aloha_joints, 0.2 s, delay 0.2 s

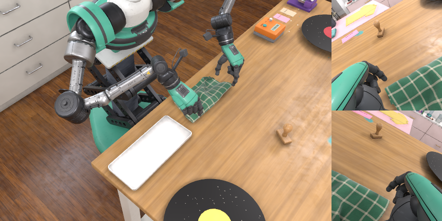R joints 66 51 -45 128 50 -85 63, 516 -114 851, -2 22 -98, 100 2 -1, 45, tips 15 5 124, 16 87 126, 6 43 74, -10 40 66, -21 39 59. L joints 108 60 -91 127 61 -66 76, 515 105 848, -3 -22 -97, -100 3 2, 44, tips 15 -6 125, 15 -88 126, 6 -43 74, -10 -40 66, -21 -39 60. Torso joints 129. Base. Camera 982 -756 1773, -44 47 -77, 73 68 0
[1.882, 1.040, -1.580, 2.219, 1.065, -1.159, 1.335, 0.46, 0.015, -0.006, 0.125, 0.015, -0.088, 0.126, 0.006, -0.043, 0.074, -0.010, -0.040, 0.066, -0.021, -0.039, 0.060, 1.151, 0.892, -0.791, 2.231, 0.868, -1.485, 1.105, 0.47, 0.015, 0.005, 0.124, 0.016, 0.087, 0.126, 0.006, 0.043, 0.074, -0.010, 0.040, 0.066, -0.021, 0.039, 0.059, 0.129, 0.000, 0.000, 0.000]

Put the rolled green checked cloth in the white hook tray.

[1.810, 1.027, -1.614, 2.215, 0.957, -1.119, 1.381, 0.46, 0.015, -0.006, 0.125, 0.015, -0.088, 0.126, 0.006, -0.043, 0.075, -0.010, -0.040, 0.066, -0.021, -0.039, 0.060, 1.082, 0.898, -0.828, 2.219, 0.790, -1.409, 1.104, 0.46, 0.015, 0.006, 0.124, 0.016, 0.087, 0.126, 0.006, 0.043, 0.074, -0.010, 0.040, 0.066, -0.021, 0.039, 0.059, 0.129, 0.000, 0.000, 0.000]
